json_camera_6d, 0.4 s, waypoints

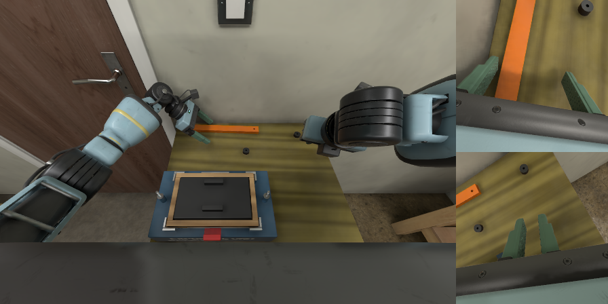R 230 -28 443, 16 8 98, 95 25 -18, 20. L -78 -83 659, 68 45 58, -4 81 -58, 95. Base. Head 0 54. Camera 513, 0 -58 -81
{"right": {"position": [0.230, -0.028, 0.443], "rotation": [0.260, -0.965, 0.041, 0.952, 0.249, -0.176], "gripper": 0.020}, "left": {"position": [-0.078, -0.083, 0.659], "rotation": [0.728, -0.370, -0.576, -0.045, 0.814, -0.579], "gripper": 0.095}, "base": [0.000, 0.000, 0.000], "head": [0.001, 0.950]}

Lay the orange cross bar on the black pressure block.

{"right": {"position": [0.230, -0.028, 0.443], "rotation": [0.260, -0.965, 0.041, 0.952, 0.249, -0.176], "gripper": 0.020}, "left": {"position": [-0.075, -0.078, 0.666], "rotation": [0.729, -0.371, -0.575, -0.044, 0.814, -0.579], "gripper": 0.095}, "base": [0.000, 0.000, 0.000], "head": [0.000, 0.950]}
